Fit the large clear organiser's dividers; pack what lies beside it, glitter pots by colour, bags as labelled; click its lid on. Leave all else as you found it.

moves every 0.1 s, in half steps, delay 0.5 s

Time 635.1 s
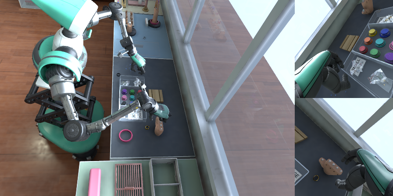C552 R545728391499600501597501526054t515512624i524581625m507581625r490540567l479539560e452718360 L518752499502600500411501546008t517470606i518437608m506457574r490460566l479461560e467701590

Lt500498500i500501500m500499500r500501500l500501500
Lt500499501i500499501m500500502r500501501l500501501
Lt500499500
L500506500i500499500
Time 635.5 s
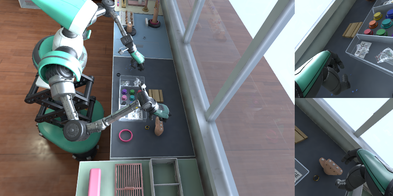C552 R545728391499600501597501526054t515512624i524581625m507581625r490540567l479539560e452718360 L518760509501600500411501547008t517471606i518438607m506457574r490459566l479460559e458702596

L502522500
L502532500
L502534500
L500532500
L500526500
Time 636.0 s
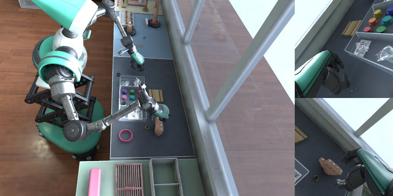C552 R545728391499600501597501526054t515512624i524581625m507581625r490540567l479539560e452718360 L518761510501600501411501546006t517469606i518438608m506457574r490460566l478461559e457703597

L500516500
hold
hold
hold
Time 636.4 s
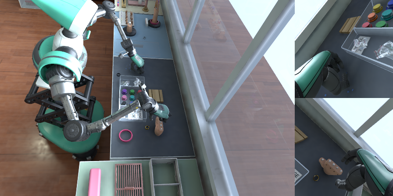C552 R545728391499600501597501526054t515512624i524581625m507581625r490540567l479539560e452718360 L518768510501600501411501546006t517468606i518438608m506457574r490460566l478461559e458705596

Lt500495500i500504500
hold
Li500505500
Li500505500
hold
Lt500499500i500505500
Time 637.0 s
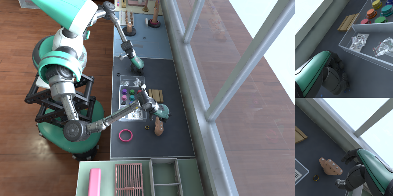C552 R545728391499600501597501526054t515512624i524581625m507581625r490540567l479539560e452718360 L519771510501600501411501546006t517468606i518438607m506457574r490460566l478461559e458707596

Lt500498500i500505500
hold
Lt500497500i500505499
Lt500496500i501504499
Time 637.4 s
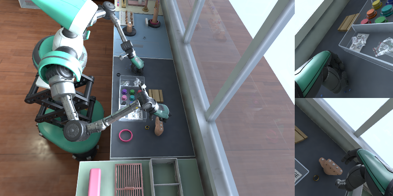C552 R545728391499600501597501526054t515512624i524581625m507581625r490540567l479539560e452718360 L519771510501600501411501546000t517463606i518442608m506457574r490460566l478461559e458707596

Lt500496500i501504499
Lt500500499i500501500
Lt501498498i500503498m500500498r500500499l501500499
Lt501496497i501504497m500500497r500500497l501500497
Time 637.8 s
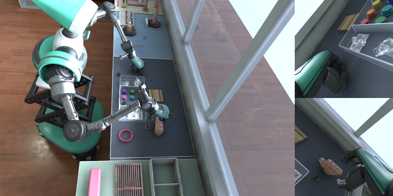C552 R545728391499600501597501526054t515512624i524581625m507581625r490540567l479539560e452718360 L519770510501600501411501546000t517462606i519447608m506457574r490460566l478461559e458707596

Lm500500497
Lm500500497r500500497
Li500503498m500500497r500500497l501499497
L498492500m500500497e502490500
L498484500m500500497r500500497
L500480500t500498499i500502499m500500497r500499498l500499498
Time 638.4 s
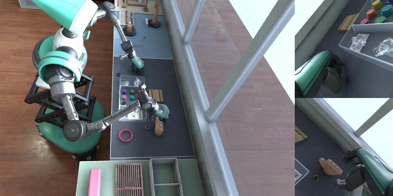C552 R545728391499600501597501526054t515512624i524581625m507581625r490540567l479539560e452718360 L519770510501600501411501546000t517461606i519450607m506457573r490460565l479461558e458707596

L500480500m500499498l499499499
L500476500i500501499r500498500l500499500
L498468500m500500501l500500501
L500460500
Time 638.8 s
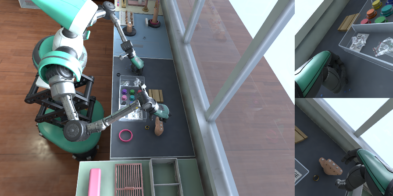C552 R545728391499600501597501526054t515512624i524581625m507581625r490540567l479539560e452718360 L518770510501600501411501546000t517460606i520450607m506457569r490460561l479460554e458705596

L500458500t501498499r500500501
L500474500
L500490500l500500501
hold
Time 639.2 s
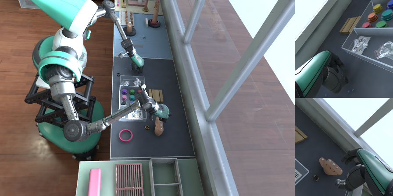C552 R545728391499600501597501526054t515512624i524581625m507581625r490540567l479539560e452718360 L518766510501600501411501546000t517460606i519449607m506456566r490459559l478459553e458704596

Lt500499499
L498502502m500500501
L495512513t500501500i500498500m500500502r500501501l501501501
L494524523t500505500i499492500m500501503r500502503l501501503
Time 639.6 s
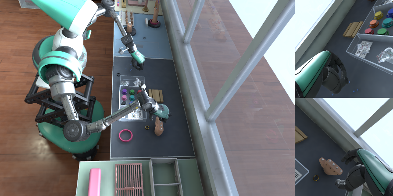C552 R545728391499600501597501526054t515512624i524581625m507581625r490540567l479539560e452718360 L518758510501600501411501546000t517460606i519449607m506456567r490458560l479459554e457702597

L493528529t500508502i499489501m500501504r500501505l500501504
L493528529500498500500t500507501i499490501m500501504
L494518517m500500502r500500502
Lm500499502r500500501
hold
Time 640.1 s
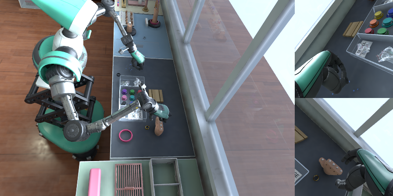C552 R545728391499600501597501526054t515512624i524581625m507581625r490540567l479539560e452718360 L518759511501600501411501546000t517461606i519449607m506457568r490459561l479460555e456702597

hold
L500510502i500501500
L500522502
L500528500
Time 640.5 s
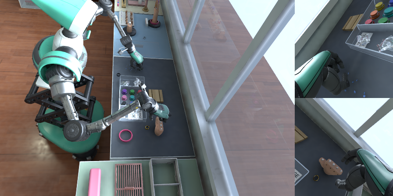C552 R545728391499600501597501526054t515512624i524581625m507581625r490540567l479539560e452718360 L517765516501600500411501546006t517468607i518437608m506458573r491460565l478461559e452703600

L500526500
L500516500
hold
Lt500499500
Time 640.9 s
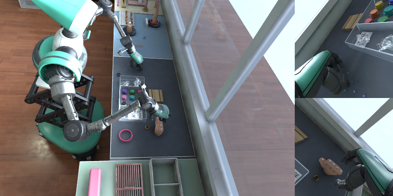C552 R545728391499600501597501526054t515512624i524581625m507581625r490540567l479539560e452718360 L517766516501600501411501546007t517469607i518437608m506457574r491460566l478461559e452703599

hold
hold
Li499500500
Lt500495500i500505500
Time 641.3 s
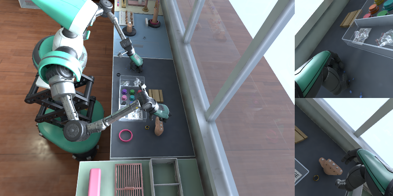C552 R545728391499600501597501526054t515512624i524581625m507581625r490540567l479539560e452718360 L517770516501600501411501546006t517469607i518438608m506457574r491460566l478461559e452705599

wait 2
Li500505500
Li501505500
Lt500499500
Lt500498500i500504500
Lt500497500i500505500
Lt500495499
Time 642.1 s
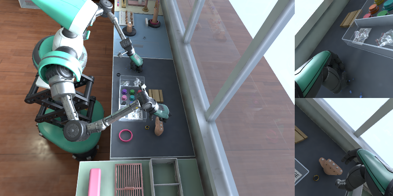C552 R545728391499600501597501526054t515512624i524581625m507581625r490540567l479539560e452718360 L517770516501600501411501546000t517464607i518442608m507457574r491460566l478461559e452705599

Li500500499
Lt501496498i501503498
Li501504498m500500498r500500498l501500498
Lt501497498i501505498m500500497r500500497
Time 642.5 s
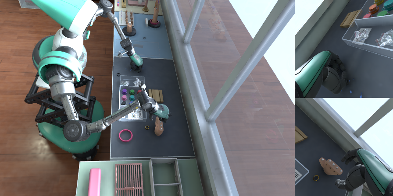C552 R545728391499600501597501526054t515512624i524581625m507581625r490540567l479539560e452718360 L517770516501600501411501546000t517463607i519447608m507457574r491460566l478461559e452705599

Lm500500497l501500497
Lm500500497r500500497
Lm500500497r499499498l500499498
hold
L500496500r499499499
L500488500
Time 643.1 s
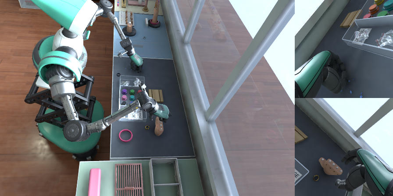C552 R545728391499600501597501526054t515512624i524581625m507581625r490540567l479539560e452718360 L517770516501600501411501546000t517462607i519447608m507457572r491460564l479461557e452705599

L500482500
L500480500
L500476500
L500472500
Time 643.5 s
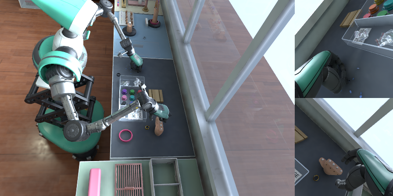C552 R545728391499600501597501526054t515512624i524581625m507581625r490540567l479539560e452718360 L517771516501600501411501546000t518461606i520449607m507456569r490459561l479460555e452705599

L498476500
hold
L500496500
hold
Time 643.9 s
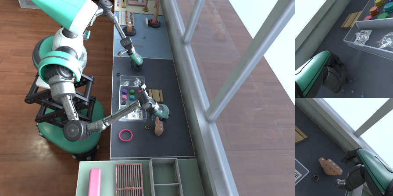C552 R545728391499600501597501526054t515512624i524581625m507581625r490540567l479539560e452718360 L517767516501600501411501546000t518461606i520449607m507457568r490459561l479460555e452704599

hold
L500476500e502486500
L500452500
L500444500
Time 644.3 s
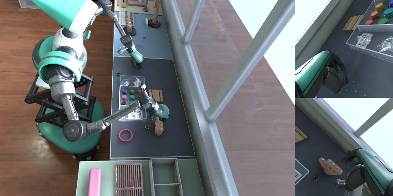C552 R545728391499600501597501526054t515512624i524581625m507581625r490540567l479539560e452718360 L517763516501600501411501546000t518461606i520449607m507457568r490459561l479460555e451703600

L498450500
L498468500
hold
hold
hold
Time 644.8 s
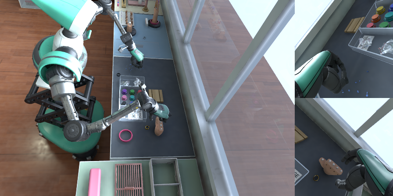C552 R545728391499600501597501526054t515512624i524581625m507581625r490540567l479539560e452718360 L517757516501600501411501546000t518461606i520449607m507457568r490459561l479460555e451700600

hold
hold
Lt500502504i499496506m500500504
Lt501516514i498479516m499498522
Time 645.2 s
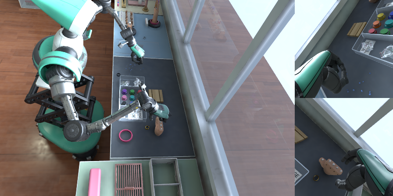C552 R545728391499600501597501526054t515512624i524581625m507581625r490540567l479539560e452718360 L517751516501600501411501546000t518461606i520449607m507457568r490459561l479460555e451699600

Lt497534518i500460518m498481546r500500502l500501501
Lt497544513i505455511m498447551r500500503l500500502
Lt498536504i505468502m500445535r500499503
Lt500519499i505485498m502460512r500500502l500500502
Lt500509498i502494499m502481500r500500502l500500502
Li501496499m501490499
Lm500493500
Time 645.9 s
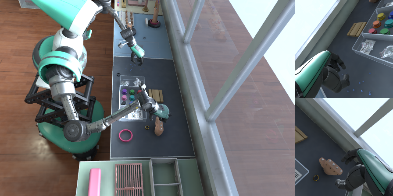C552 R545728391499600501597501526054t515512624i524581625m507581625r490540567l479539560e452718360 L517751516501600501411501546032t517483623i518420626m505450602r490459562l478460556e451699600

Lr500501501l501501501
L500498502500502500500t500498501i500505501m500504500
L501498514500508500500t500492501i500511501m500511500
L501500532500514500500t500489501i500514501m500512500
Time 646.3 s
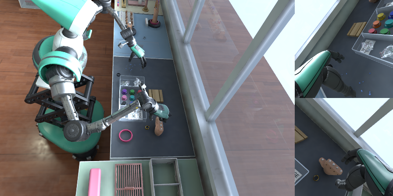C552 R545728391499600501597501526054t515512624i524581625m507581625r490540567l479539560e452718360 L517751516501600501411501546096t515510624i523397625m506401625r490459565l478460558e451699600

L499500552502522502500t500486501i500511500m500512500
L500498568502530502500i500511500m500512500
L501496576500534500500i500511500m500512500
L501498578498536500500t500497498i500511500m500512500
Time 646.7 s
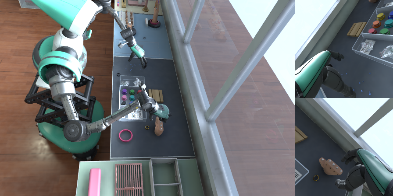C552 R545728391499600501597501526054t515512624i524581625m507581625r490540567l479539560e452718360 L517751516501600501411501546096t515512623i524396625m506395625r490460566l479461559e451699600

L504496580500536500500t500493499i500511500m500512500
L504496580500536500500t500490500i500510500m500511500
L501498578500536500500t500489500i500506500m500505500
L499498578500538500500t500488500i500504500m500504500
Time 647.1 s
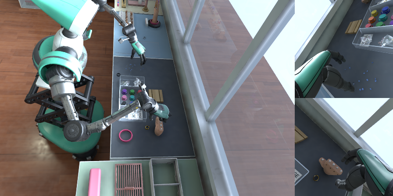C552 R545728391499600501597501526054t515512624i524581625m507581625r490540567l479539560e452718360 L517751526500600502420499559071t515497626i524411626m506410625r490460566l479461560e442698604

L501496578500538500500t500499500m500501500
L501496576500536500500t500498499i500503499m500504499r500499498l500500498
L501500576502536500500t500498500i500500499m500501500r500499500l501500500
L501502576502536500500t500497500i500501500l501500500
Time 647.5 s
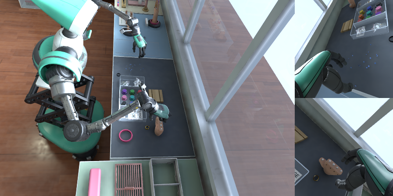C552 R545728391499600501597501526054t515512624i524581625m507581625r490540567l479539560e452718360 L517751543500600501437500578050t515490624i524425626m506425625r490460566l479461560e432697606

L503504576502536500500t500496500i500501500m500501500r500500499l500500499
L503508570500534502500t500497500i500499500m500499500r500501500l500500501
L501516550500524502500t500496500i500501500m500501500l499500500
L501520528502514500500t500499500i500498500m500499500r500500501l500500501
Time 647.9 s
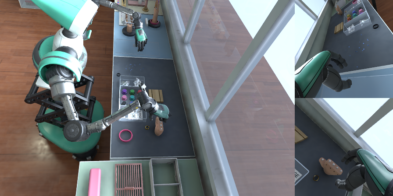C552 R545728391499600501597501526054t515512624i524581625m507581625r490540567l479539560e452718360 L518750560501600500460500592039t515483624i524429626m506428625r490460566l479461559e431696606

L499514512502506500500
hold
hold
hold
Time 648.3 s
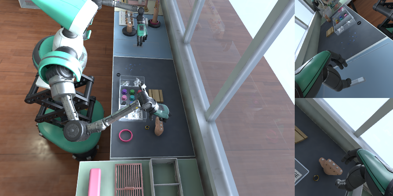C552 R545728391499600501597501526054t515512624i524581625m507581625r490540567l479539560e452718360 L518751576500600500485500599034t515479624i523431625m506430625r490460565l479461558e436697605

L502516502500504500500t500495500i500504500m500504500e508494499
L503534506500508500500
L503538506m500504500
L500536504i500501500m500501500
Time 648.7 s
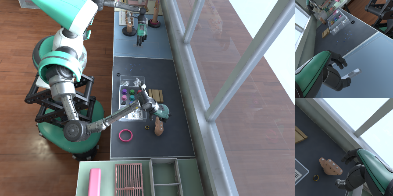C552 R545728391499600501597501526054t515512624i524581625m507581625r490540567l479539560e452718360 L518754580500600500492500600034t515478624i524429625m506429625r490460566l478461559e438698605

L500522502t500497500i500501500m500501500r500500498l501500498
Lt499500500i500499500r500501500l501500500
Lt500497499i500501500m500502500r500500499l500500499
Lt500501500m500501500r500500501l500500501
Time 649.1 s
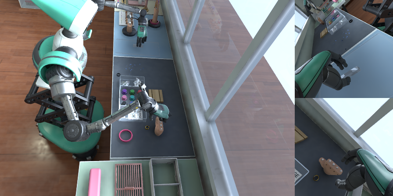C552 R545728391499600501597501526054t515512624i524581625m507581625r490540567l479539560e452718360 L518758581500600500495500600027t515474624i524432625m506432625r490460566l478461559e440698604

Lt500498500m500502500
L498500500t500497500i500504500m500504500
hold
L500502500t500497500i500504500m500504500
Lt500497500i500504500m500504500
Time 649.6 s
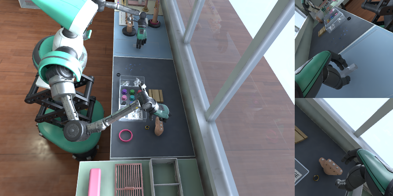C552 R545728391499600501597501526054t515512624i524581625m507581625r490540567l479539560e452718360 L519762581500600500495500600023t515471624i524433625m506434625r490460565l479461559e441699604

Li500504500m500504500
Lt500497500i500504500m500504500
Lt500497500i500504500m500505500
Lt500501500i500504500m500499500
L500496500i500503500m500499500
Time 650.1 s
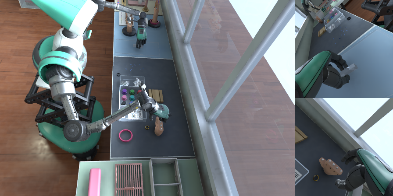C552 R545728391499600501597501526054t515512624i524581625m507581625r490540567l479539560e452718360 L518763581500600500495500600016t515469624i524437625m506438625r490460566l479461559e440699604

L500484498t500494498i499502499m500503498
L501470490500496500500t501487496i499505498m500507497r500500497l500500498
L500464460502484498500t501482494i499507497m500509496l501500497
L499466426502472498500r500500497
